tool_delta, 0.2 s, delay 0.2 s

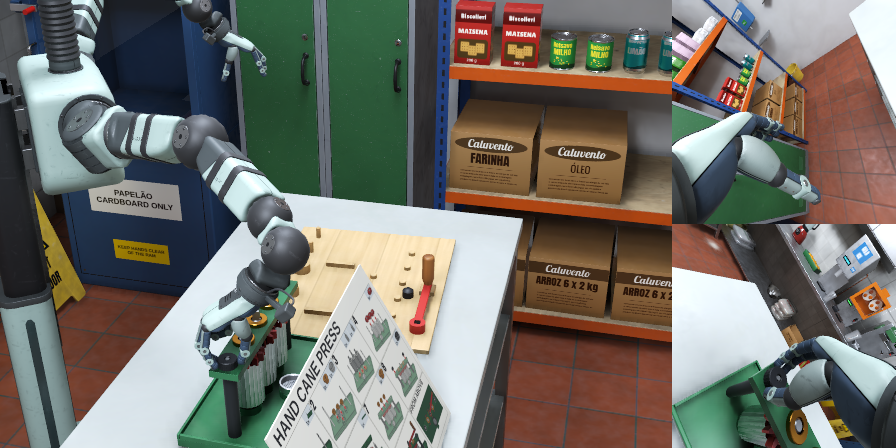R -187 851 1180, 0 100 -1, -100 0 -5, 27, tips 11 18 105, 20 57 105, 5 58 105, -8 35 48. L -245 766 2237, 0 100 0, -93 0 -36, 81, tips 13 10 103, 18 -89 104, 3 -89 105, -11 -90 102. Base. Camera 1013, -1 47 88, 100 3 0

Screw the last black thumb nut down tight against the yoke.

R499499500501501440511t501495500i500507500m500506500r500499503 L499499501 B500500500
